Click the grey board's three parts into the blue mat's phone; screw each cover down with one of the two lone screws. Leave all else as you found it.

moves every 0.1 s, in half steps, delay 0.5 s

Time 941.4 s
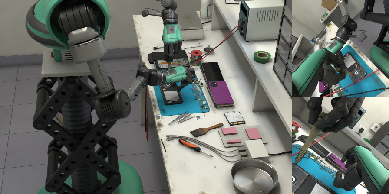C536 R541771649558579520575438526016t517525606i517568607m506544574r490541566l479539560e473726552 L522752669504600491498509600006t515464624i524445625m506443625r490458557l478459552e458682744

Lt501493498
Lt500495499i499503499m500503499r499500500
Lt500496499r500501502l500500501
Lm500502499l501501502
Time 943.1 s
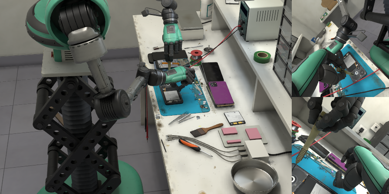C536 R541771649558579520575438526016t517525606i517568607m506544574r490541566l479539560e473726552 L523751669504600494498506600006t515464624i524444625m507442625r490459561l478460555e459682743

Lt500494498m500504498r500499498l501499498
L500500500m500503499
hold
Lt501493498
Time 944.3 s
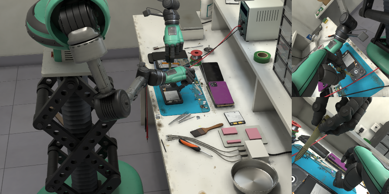C536 R541771649558579520575438526016t517525606i517568607m506544574r490541566l479539560e473726552 L523751668502600500498500600006t515464625i524444625m506443625r490457557l479458552e462682742

Lt500497499m500501500r500501502l500501502
Lt500498499i500501500r500501502
Lr500501502l500500502
Lt500497499
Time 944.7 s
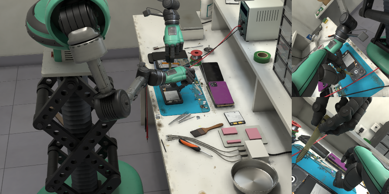C536 R541771649558579520575438526016t517525606i517568607m506544574r490541566l479539560e473726552 L523751668502600500498500600006t515464625i523444625m506442625r490458559l479459553e462682742

Lt500496499i499502499m500502499
Lt500495499l501500500
Lr499500499l501500499
hold
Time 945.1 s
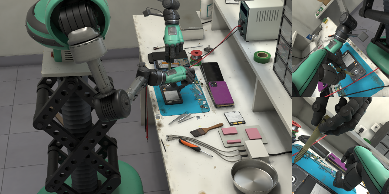C536 R541771649558579520575438526016t517525606i517568607m506544574r490541566l479539560e473726552 L523751668502600500498500600007t515465625i524444626m506442626r490459561l478460555e462682742

Li500503499
Lr500499499
hold
hold
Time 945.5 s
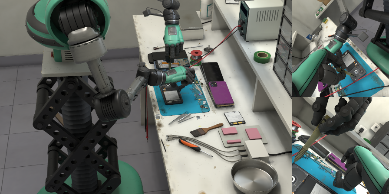C536 R541771649558579520575438526016t517525606i517568607m506544574r490541566l479539560e473726552 L523751668502600500498500600006t515464625i523444625m506442625r490459562l479460556e462682742

L500498500
L500496500
L500494500t501496499i499502499
L498494500
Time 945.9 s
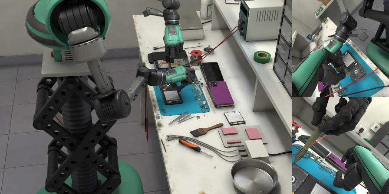C536 R541771649558579520575438526016t517525606i517568607m506544574r490541566l479539560e473726552 L523751668502600500498500600006t515464625i524444625m506442625r490459561l479460555e462682742

Lr500500501
L500498500
hold
Lr500500499
hold
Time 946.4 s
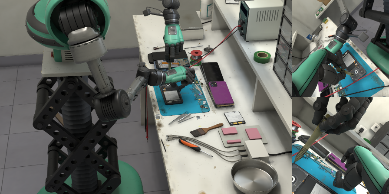C536 R541771649558579520575438526016t517525606i517568607m506544574r490541566l479539560e473726552 L523751668502600500498500600006t515464625i524444625m506442625r490459561l479460555e461682742

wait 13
L502502498
L504504496
hold
L500502498
hold
Lt499496499
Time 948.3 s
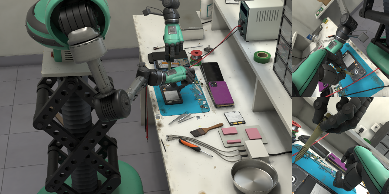C536 R541771649558579520575438526016t517525606i517568607m506544574r490541566l479539560e473726552 L523751668502600500498500600006t515464625i524444625m506442625r490459561l479460555e462682742

L500500500
hold
hold
hold
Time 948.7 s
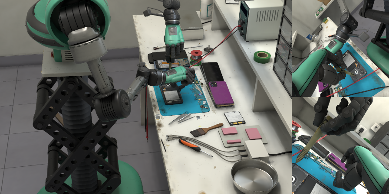C536 R541771649558579520575438526016t517525606i517568607m506544574r490541566l479539560e473726552 L524751667502600500498500600006t515464625i524444625m506442625r490459561l479460555e462682742

hold
hold
hold
Lt501495499m500503499
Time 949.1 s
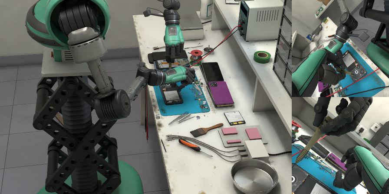C536 R541771649558579520575438526016t517525606i517568607m506544574r490541566l479539560e473726552 L524751667502600500498500600006t514464625i524444625m506442625r490459561l479460555e462682742

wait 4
Lt500496499m500502499
Lt500497499i500501500r500500501
L500500498l500500501
Lm500501499
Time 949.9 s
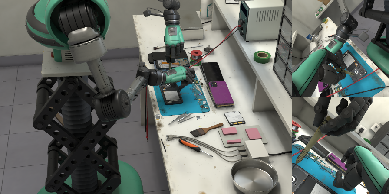C536 R541771649558579520575438526016t517525606i517568607m506544574r490541566l479539560e473726552 L524751667502600500498500600006t515464625i524444625m506442626r490459561l479460555e462682742

Lr500500501
hold
Lt501496499i499502499m500503499
Lt501495498i499503499
Lr500500499l500500499
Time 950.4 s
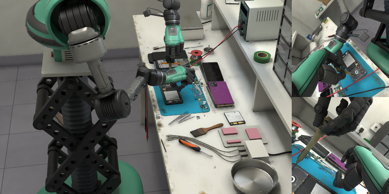C536 R541771649558579520575438526016t517525606i517568607m506544574r490541566l479539560e473726552 L524751667502600500498500600007t515464625i524444625m506442625r490459561l479460556e462683742

Lt500494498r500500498
Lt500492498i499504499m500504499l500500498
Lt501490497i499505498m500505498r500500497l501499498
Ll501499498
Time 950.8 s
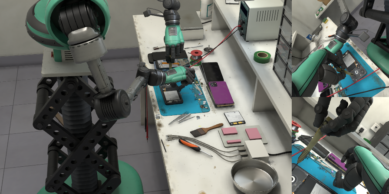C536 R541771649558579520575438526016t517525606i517568607m506544574r490541566l479539560e473726552 L524752667502600500498500600006t515464625i524444625m506442625r490459562l479460556e462683742

Lt501492498r500499497l501499498
Lt501493498i499504499m500504498l500499498
hold
Lr499499499
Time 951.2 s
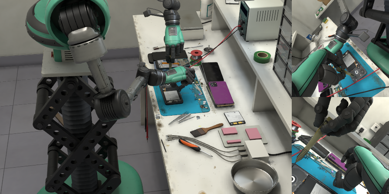C536 R541771649558579520575438526016t517525606i517568607m506544574r490541566l479539560e473726552 L524752667502600500498500600005t515463624i524444625m506442625r490459560l478460554e462683742

Lt500493498m500503499
Lt500494498i499503499
Lr500500501l500501501
Lt500495499m500502499
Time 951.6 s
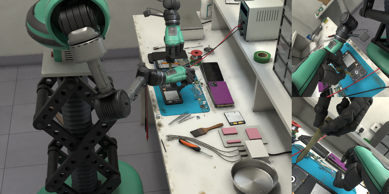C536 R541771649558579520575438526016t517525606i517568607m506544574r490541566l479539560e473726552 L524752667502600500498500600005t515464624i524444625m506443625r490458557l479458552e462683742

Lr500501502l501501502
Lm500503499
hold
Lt501496498i500502499m500502499r500500501
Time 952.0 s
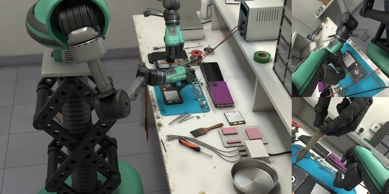C536 R541771649558579520575438526016t517525606i517568607m506544574r490541566l479539560e473726552 L524752667502600500498500600006t515464624i523444625m506442625r490458557l478458552e462683742

Lt501497499r500500501l500500501
Li500501499m500501499r500500502l500501502
L498498500t500495499i499502499m500502499
L496498500t501492498i499503499m500503499l501500500
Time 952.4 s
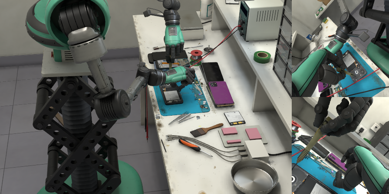C536 R541771649558579520575438526016t517525606i517568607m506544574r490541566l479539560e473726552 L524752667502600500498500600006t515464625i523444625m506442626r490458559l479459554e462683742

L496500500t501491497i499504499m500504498r500500498l501499498
L496500498
Lt500493498r500499497l500500498
Ll500499498
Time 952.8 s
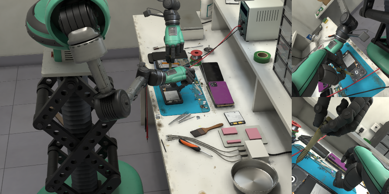C536 R541771649558579520575438526016t517525606i517568607m506544574r490541566l479539560e473726552 L523751667502600500498500600006t515464624i524444625m506442625r490459561l478460555e462682742

Li499505498r500499498
hold
hold
hold
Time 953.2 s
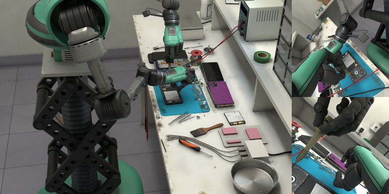C536 R541771649558579520575438526016t517525606i517568607m506544574r490541566l479539560e473726552 L523751667502600500498500600005t515463624i524444625m506442625r490458559l479459553e462682742

Lt501494498i500502499m500503499
Lr500500501
Li499503499l500501501
Lt501493498
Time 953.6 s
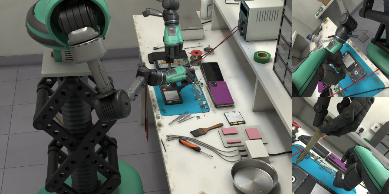C536 R541771649558579520575438526016t517525606i517568607m506544574r490541566l479539560e473726552 L523751667502600500498500600005t515464624i523445625m506442625r490457557l478458552e462682742

Lt501492498i499504499m500504498
Lr500500499l500499499
hold
Lt501493498
hold
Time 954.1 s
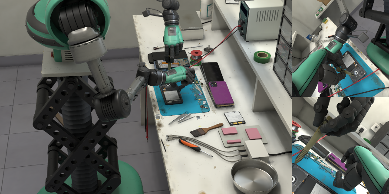C536 R541771649558579520575438526016t517525606i517568607m506544574r490541566l479539560e473726552 L523751667502600500498500600006t515464624i524444625m506442625r490458558l478459552e462682742

Lt500494498m500503499
hold
Li499503499r500500501l501501501
Lt501494498
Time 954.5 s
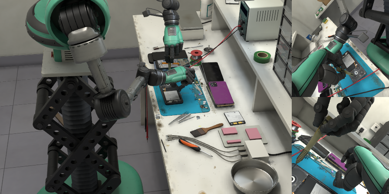C536 R541771649558579520575438526016t517525606i517568607m506544574r490541566l479539560e473726552 L523751667502600500498500600005t515464624i524444625m506442625r490458557l478458552e462682742

hold
hold
hold
Lt501493498i499504499
Lm500504499
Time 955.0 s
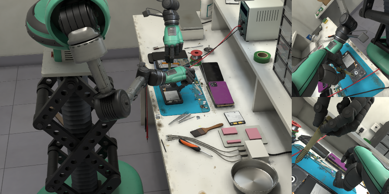C536 R541771649558579520575438526016t517525606i517568607m506544574r490541566l479539560e473726552 L523751667502600500498500600006t515464624i524444625m506442625r490458558l478459552e462682742

Lr500500499
Ll500499499
hold
L502500502498500500500t500494499i499503499m500503499
